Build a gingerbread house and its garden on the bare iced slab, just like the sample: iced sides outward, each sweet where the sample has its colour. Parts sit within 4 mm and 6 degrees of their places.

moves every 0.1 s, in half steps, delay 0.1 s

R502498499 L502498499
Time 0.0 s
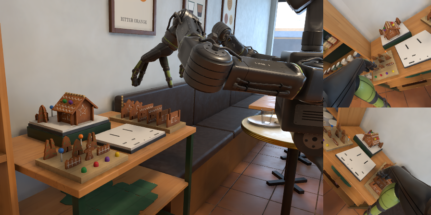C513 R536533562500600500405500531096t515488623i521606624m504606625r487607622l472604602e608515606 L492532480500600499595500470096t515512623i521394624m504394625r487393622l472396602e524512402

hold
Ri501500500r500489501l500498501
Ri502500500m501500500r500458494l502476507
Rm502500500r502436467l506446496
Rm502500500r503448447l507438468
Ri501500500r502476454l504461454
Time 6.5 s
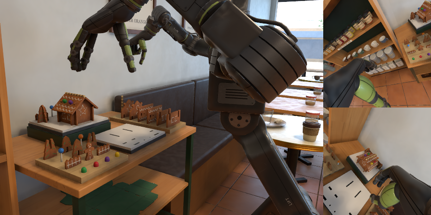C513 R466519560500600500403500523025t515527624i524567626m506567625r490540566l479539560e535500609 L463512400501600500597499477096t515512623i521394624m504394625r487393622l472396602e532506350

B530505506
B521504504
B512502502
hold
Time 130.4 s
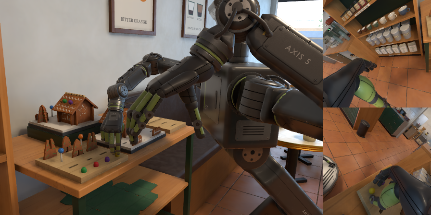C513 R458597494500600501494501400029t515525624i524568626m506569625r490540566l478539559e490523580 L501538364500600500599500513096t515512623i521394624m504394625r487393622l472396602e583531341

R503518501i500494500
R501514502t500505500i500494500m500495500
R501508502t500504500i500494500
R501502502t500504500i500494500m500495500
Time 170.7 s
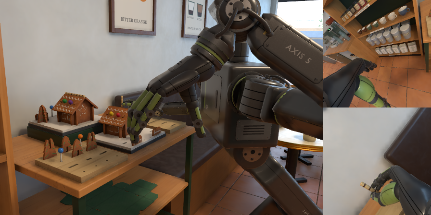C513 R447589650402502481481500598007t515534624i524556626m507556625r490540565l478539559e558574593 L502538364500600500599500513096t515512623i521394624m504394625r487393622l472396602e583531341

Rm499496499r500500497l501500497
R499488498i499495499r500500497
R499470498t500507498
R494444501503498501500
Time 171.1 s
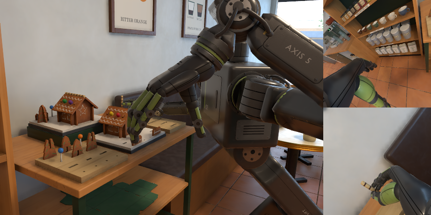C513 R447587650402502481481500598006t515534625i524556626m506556626r491540561l479539555e559573593 L502538364500600500599500513096t515512623i521394624m504394625r487393622l472396602e583531341

R487418504509494500500r499501499l500501499
R470400503519484497500
R448386499534470497500
R436388478546460498500r500501499l500501499
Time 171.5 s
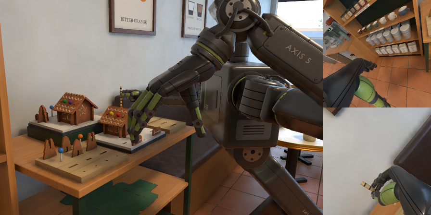C513 R443568651404505473473490596006t515534625i523555626m506556626r490541560l479540554e555555602 L502538364500600500599500513096t515512623i521394624m504394625r487393622l472396602e583531341

R433400446553454499500e433412522
R449422418556450497500e445440511
R471444400559448498500e466462503
R489468392559448498500
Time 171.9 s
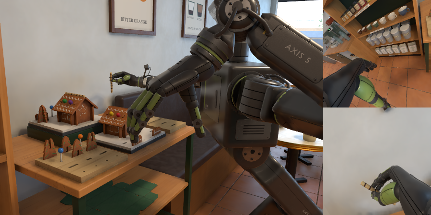C513 R431549638419524446441456568006t515534625i523555626m506556626r490541559l478541553e543540605 L502538365501600500599500513096t515512623i521394624m504394625r487393622l472396602e583531341

R503476392559448498500
R513488391561448497500
R521494392559448498500
R526498389559448498500
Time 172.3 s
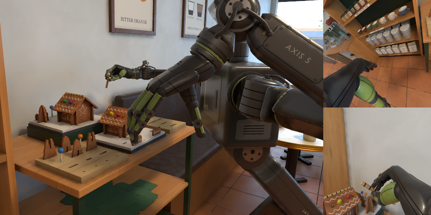C513 R433546613445554436423439515006t515534625i523555626m506556626r490541559l478541553e541536605 L502538364500600500599500513096t515512623i521394624m504394625r487393622l472396602e583531341

R532502388559448498500
R540510387559448498500
R547518383559448498500
R554526382556450497500e504506498
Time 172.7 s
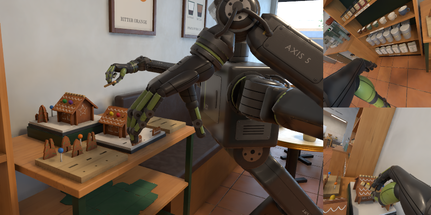C513 R441549589470581450427447458006t515534625i523555626m506556626r490541559l478541553e542535606 L502538364500600500599500513096t515512623i521394624m504394625r487393622l472396602e583531341

R557534385550454498500
R555544399541464498500
R550552420529474499500
R534550447515484499500
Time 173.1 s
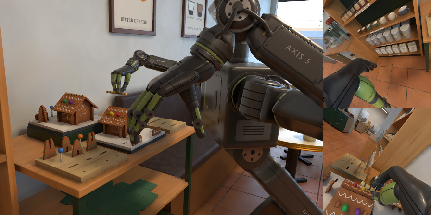C513 R454558566484595475445470422006t515534625i523555626m506556626r490541559l478541553e544537606 L502538364500600500599500513096t515512623i521394624m504394625r487393622l472396602e583531341

R518546473
R505534491
hold
hold
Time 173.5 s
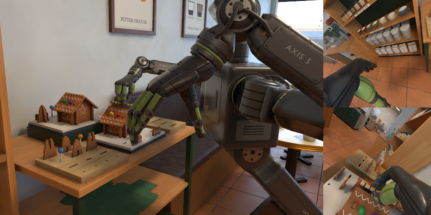C513 R457567561485597478448474419006t515534625i523555626m506556626r490541559l478541553e546537606 L502538364500600500599500513096t515512623i521394624m504394625r487393622l472396602e583531341

R500498500
hold
R499500498
R499504498498502501500
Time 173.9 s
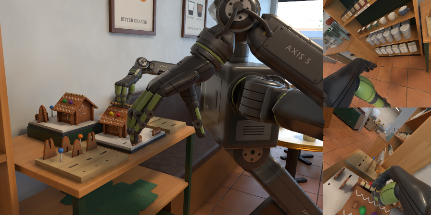C513 R457567561485596478448474419006t515534625i523555626m506556626r490541559l478541553e546537606 L502538364500600500599500513096t515512623i521394624m504394625r487393622l472396602e583531341

R499508498
R499508498
R497508499
R497510499
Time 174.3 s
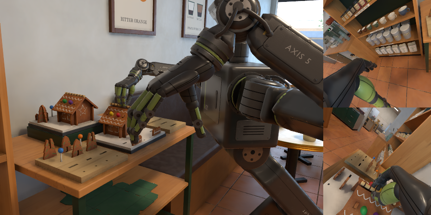C513 R457569561485596478448473419006t515534625i523555626m506556626r490541559l478541553e547537606 L502538364500600500599500513096t515512623i521394624m504394625r487393622l472396602e583531341

R500508500
hold
R497498499
hold
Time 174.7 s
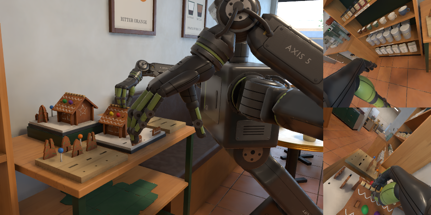C513 R457569561485596478448473419006t515534625i523555626m506556626r490541559l478541553e547537606 L502538364500600500599500513096t515512623i521394624m504394625r487393622l472396602e583531341

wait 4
R500498500
R500496500
R499494498
R499496498499500498500
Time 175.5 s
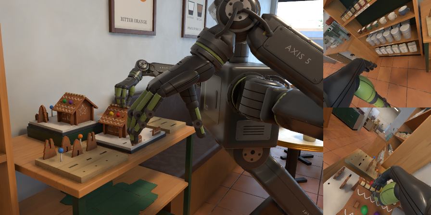C513 R457569561485596478447473419006t515534625i523555626m506556626r490541559l478541553e547537606 L502538364500600500599500513096t515512623i521394624m504394625r487393622l472396602e583531341

hold
R497504499
R499506498
R500508500
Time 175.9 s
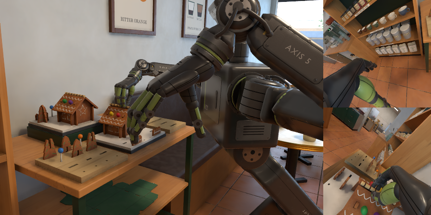C513 R457569561485596477447473419006t515534625i523555626m506556626r490541559l478541553e546537606 L502538364500600500599500513096t515512623i521394624m504394625r487393622l472396602e583531341

R500508500
R499498498
hold
hold
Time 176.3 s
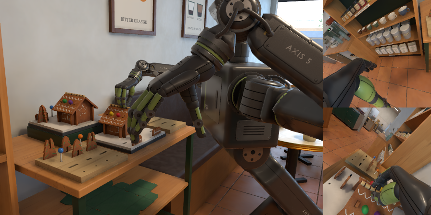C513 R457569561485596477447473419006t515534624i523555626m506556626r490541559l478541553e547537606 L502538364500600500599500513096t515512623i521394624m504394625r487393622l472396602e583531341

hold
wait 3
R498496501
R498494501
R497496499500502500500
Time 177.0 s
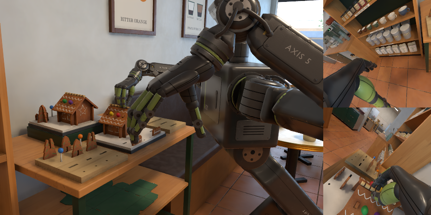C513 R457569561485596477447473419006t515534624i523555626m506556626r490541559l478541553e546537606 L502538364500600500599500513096t515512623i521394624m504394625r487393622l472396602e583531341

R496500497
R497504499
R499506498
R499508498
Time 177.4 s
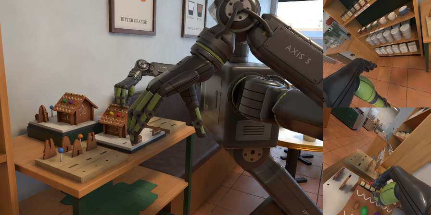C513 R457569561485596477447473420006t515534624i523555626m506556626r490541559l478541553e546537606 L502538364500600500599500513096t515512623i521394624m504394625r487393622l472396602e583531341

R498500501
R497498499
hold
hold
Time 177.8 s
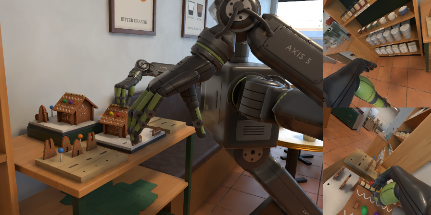C513 R457569561485596477447473420006t515534625i523555626m506556626r490541559l478541553e546537606 L502538364500600500599500513096t515512623i521394624m504394625r487393622l472396602e583531341

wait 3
R500498500
R500494500
R500494500498500501500
R501496502
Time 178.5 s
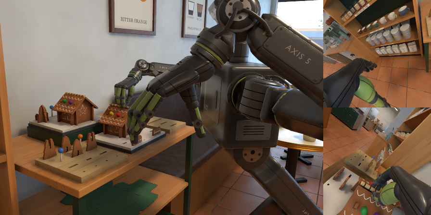C513 R457568561485596477447473420006t515534625i523555626m506556626r490541559l478541553e547537606 L502538364500600500599500513096t515512623i521394624m504394625r487393622l472396602e583531341

R501502502
R500506500
R500508500
R500508500
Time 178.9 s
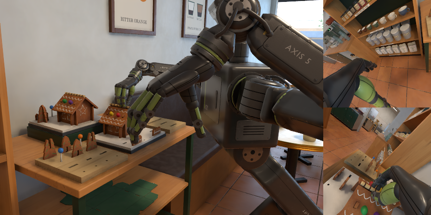C513 R457569561485596477447472420006t515534625i523555626m506556626r490541559l478541553e547537606 L502538364500600500599500513096t515512623i521394624m504394625r487393622l472396602e583531341

hold
R499500498
R497498499
hold
